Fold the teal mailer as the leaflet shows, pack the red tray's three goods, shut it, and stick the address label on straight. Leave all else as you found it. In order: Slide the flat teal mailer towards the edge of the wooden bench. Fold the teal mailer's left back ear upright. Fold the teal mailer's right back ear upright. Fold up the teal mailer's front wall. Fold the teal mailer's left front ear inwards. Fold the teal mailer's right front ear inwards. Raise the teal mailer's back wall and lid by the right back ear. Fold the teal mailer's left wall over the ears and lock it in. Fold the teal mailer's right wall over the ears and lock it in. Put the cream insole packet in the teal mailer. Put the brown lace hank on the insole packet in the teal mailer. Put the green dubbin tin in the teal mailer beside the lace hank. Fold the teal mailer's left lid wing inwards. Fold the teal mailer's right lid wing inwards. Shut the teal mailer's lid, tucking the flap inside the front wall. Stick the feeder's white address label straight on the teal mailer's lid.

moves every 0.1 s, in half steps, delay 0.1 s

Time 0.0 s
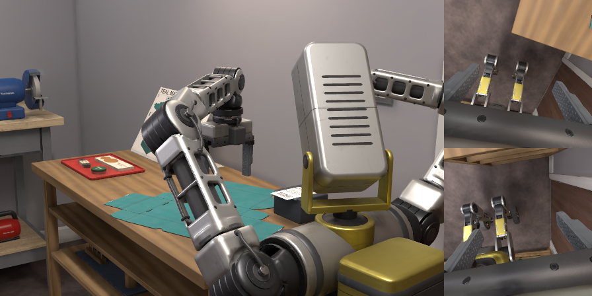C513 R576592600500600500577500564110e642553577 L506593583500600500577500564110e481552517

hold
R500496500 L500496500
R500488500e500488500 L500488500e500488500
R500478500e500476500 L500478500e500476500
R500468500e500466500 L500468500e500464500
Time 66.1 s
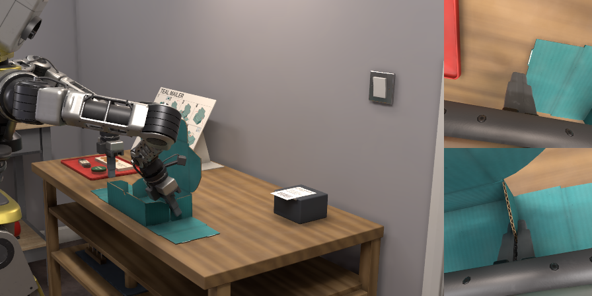C513 R472647679539588528558500418002e468566602 L409645764500600500555500417000e347555772

hold
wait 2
L504500500
hold
hold
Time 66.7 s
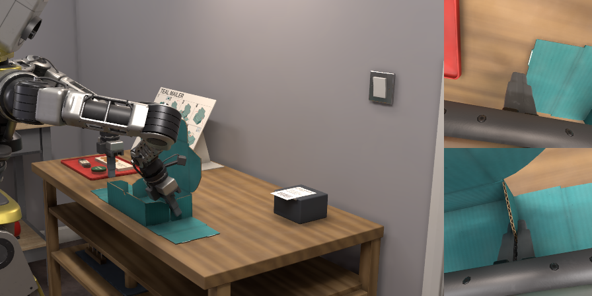C513 R472647679539588528558500418002e468566602 L409644763500600500555500417000e347555772

hold
L497526499500498500500
L493546499498496501500
L496546497
L504530495
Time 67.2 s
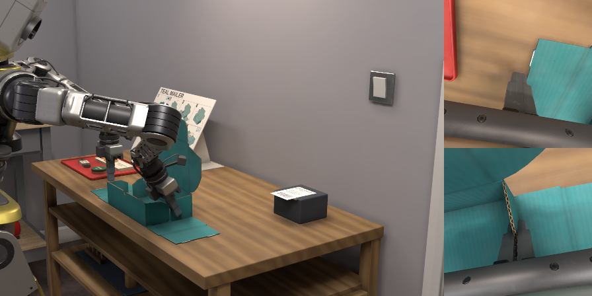C513 R472647679539588528558500418002e468566602 L408649763500600500557500418000e347557771

L510516490
L511504487
L510492490
L506482494
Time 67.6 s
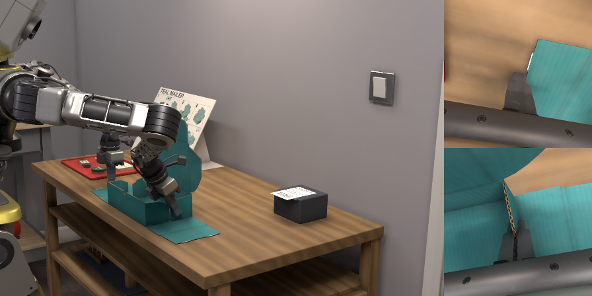C513 R472647679539588528558500418002e468566602 L409652761500600500557500418000e349559771

L508472494500500500500
L510468490
L514464484495500496500
L516464480490500494500
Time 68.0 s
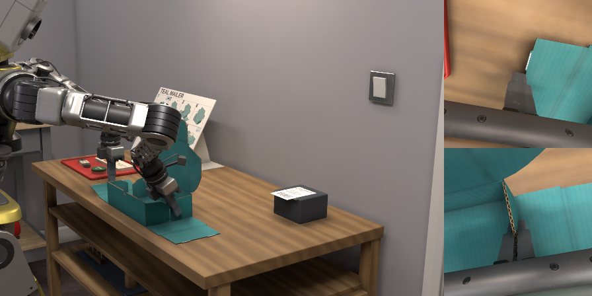C513 R472647679539588528558500418002e468566602 L410647761499600501557501418000e349556771

L521466475487502493500
L523472472486502491500
L526476468485500490500
L529480464484500488500
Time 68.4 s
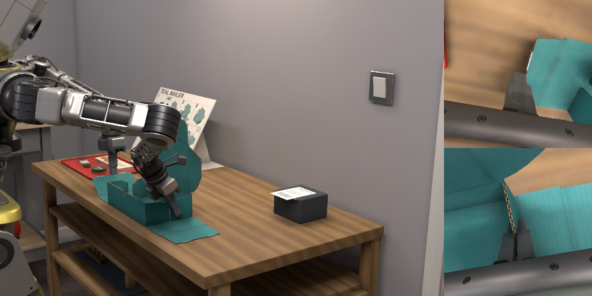C513 R472647679539588528558500418002e468566602 L412640757503600494557493418000e347554772

L529486462485500490500
L525492466485500490500e504498498
L514492484487492484500e480500504
L498492505490482481500
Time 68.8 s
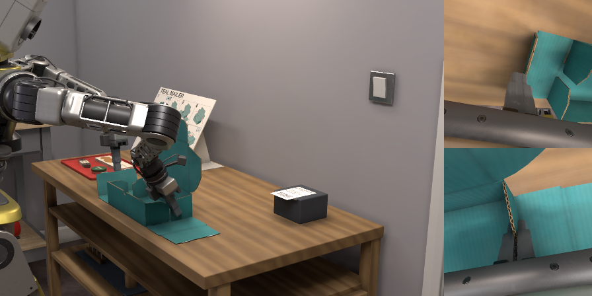C513 R472647679539588528558500418002e468567602 L417635750511598485556481420000e346554772

L486498521491480482500
L483506527490484485500
L482510530491486487500
L480512531491486487500
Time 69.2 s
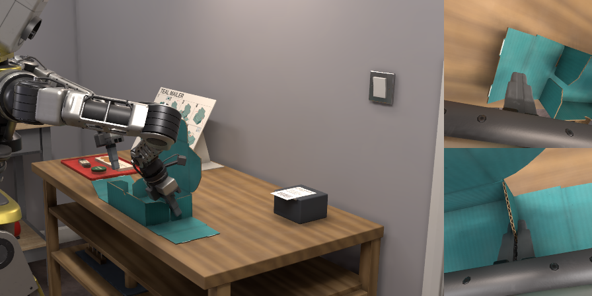C513 R472647679539588528558500418002e468566602 L415634753526595480562468429000e335555773

L483520527489486488500
L485528524490486490500
L487532523492486489500
L488532520492486489500
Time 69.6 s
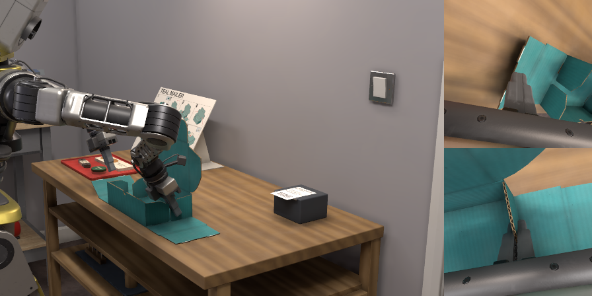C513 R472647679539588528558500418002e468566602 L411638759537590476566457438000e326559773

L497538506486482487500
L507542492480480484500
L515528478480478484500
L521504471484478486500
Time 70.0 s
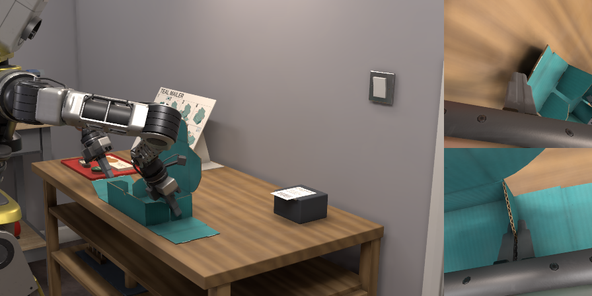C513 R472647679539588528558500418002e468566602 L410646760549583473568444452000e321564772

L526480468491490491500
L527468465500502496500
L531466461505508497500e523476506
L534472457506512499500
